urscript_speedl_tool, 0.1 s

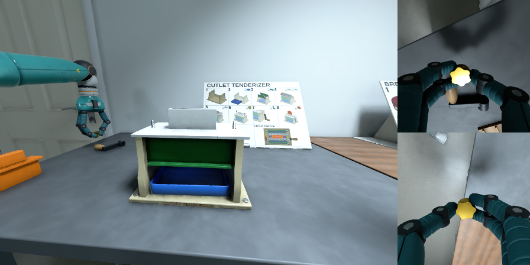R 347 -15 84, 0 100 -1, -13 1 99, 14, tips 0 -16 144, 12 15 146, -12 15 146. L -418 133 525, 0 100 1, 51 -1 86, 12, tips 0 14 144, 12 -17 146, -12 -13 146. Base. Head 29 14. Camera 188, 0 24 97, 100 0 0

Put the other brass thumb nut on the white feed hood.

speedl(in_tool([0.000, 0.000, 0.000, 0.00, 0.00, 0.00]), a=5) # right
rq_move(255) # right
set_thumb([0.000, 0.000, 0.000]) # right
set_index([0.000, 0.000, 0.000]) # right
set_middle([0.000, 0.000, 0.000]) # right
speedl(in_tool([0.000, 0.000, 0.000, 0.00, 0.00, 0.00]), a=5) # left
rq_move(255) # left
set_thumb([0.000, 0.000, 0.000]) # left
set_index([0.000, 0.000, 0.000]) # left
set_middle([0.000, 0.000, 0.000]) # left
set_base([0.044, -0.139, 0.29])
set_head([0.00, 0.00])
